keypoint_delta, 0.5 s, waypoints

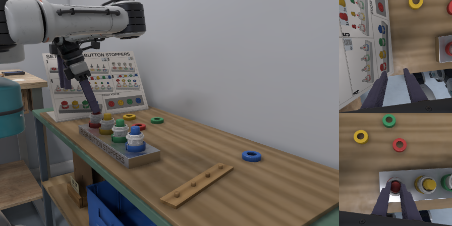R -256 237 1002, 29 95 14, 41 1 -91, 23. L -406 184 1164, 0 100 0, 60 0 -80, 42. Base. Camera 344, 0 25 97, 100 0 0

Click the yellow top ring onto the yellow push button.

R511471496490501515507500481 L600544519520501483477500518
